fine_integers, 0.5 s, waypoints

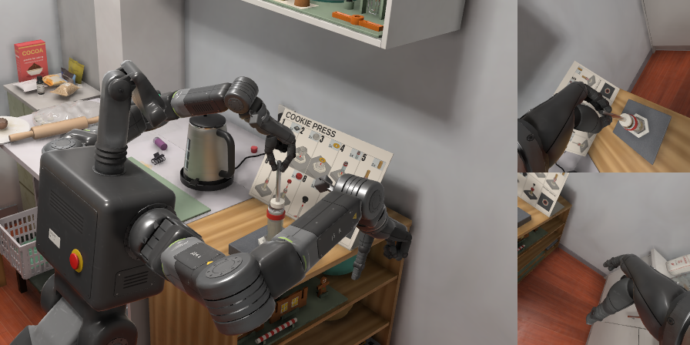R 370 -468 329, 0 0 -100, 100 0 0, 96, tips 15 -12 123, 23 106 124, 6 106 125, -10 40 66, -21 39 60. L 550 15 285, 0 1 -100, -87 50 0, 3, tips 16 -36 125, 24 -54 125, 7 -54 125, -10 -43 56, -22 -42 51. Base. Camera -555 -1137 1114, 59 66 -47, 76 -65 4
37000,-46770,32911,-22174,-22198,0,9600,1505,-1229,12299,2326,10553,12429,614,10630,12534,-974,3987,6626,-2148,3902,5990,54957,1520,28541,-15678,27190,101,306,1612,-3618,12470,2446,-5432,12543,653,-5417,12534,-997,-4338,5579,-2173,-4160,5135,0,0,0

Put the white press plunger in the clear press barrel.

37009,-46801,32976,-22185,-22201,-9,9600,1492,-1200,12307,2262,10562,12425,543,10631,12533,-979,3989,6608,-2131,3903,5986,55034,1511,24615,-15675,27179,73,0,1742,-4527,12217,2296,-4900,12350,574,-4904,12259,-1010,-4368,5554,-2105,-4072,5220,-9,10,2
